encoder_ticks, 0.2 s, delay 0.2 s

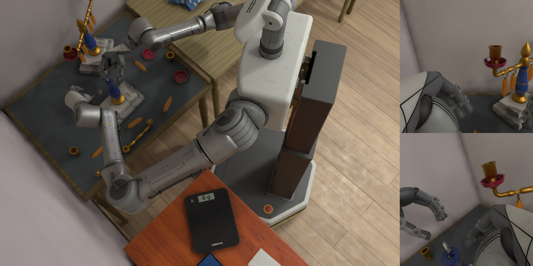R joints 31 23 -37 101 42 -47 63, 667 26 205, -8 80 -60, 100 10 -1, 28, tips 14 20 134, 16 81 136, 7 48 73, -11 44 68. L joints 54 54 -70 100 40 -29 79, 726 132 224, 5 -53 -85, -98 12 -13, 41, tips 14 -22 134, 25 -79 135, 6 -79 136, -11 -80 131. Torso joints 805. Base. Camera -29 705 1702, 17 -34 -92, -95 -31 -7
2403,2313,1626,3193,2524,1518,2769,28,14,20,134,16,81,136,7,48,73,-11,44,68,2658,2666,1257,3184,2502,1718,2941,41,14,-22,134,25,-79,135,6,-79,136,-11,-80,131,805,0,0,2048

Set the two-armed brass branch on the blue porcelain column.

2409,2384,1653,3174,2628,1547,2705,26,14,21,134,16,80,136,6,47,79,-11,44,71,2781,2585,1101,3035,2646,1777,2720,41,14,-22,134,25,-79,136,6,-79,136,-11,-80,131,805,0,0,2048
